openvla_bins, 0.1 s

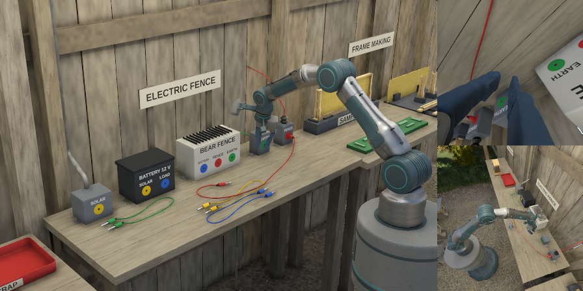R 176 -6 2510, -4 78 62, -95 -23 23, 20. Base. Camera 1111, 0 -92 -40

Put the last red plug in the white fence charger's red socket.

116 135 115 132 146 142 57 128 128 128
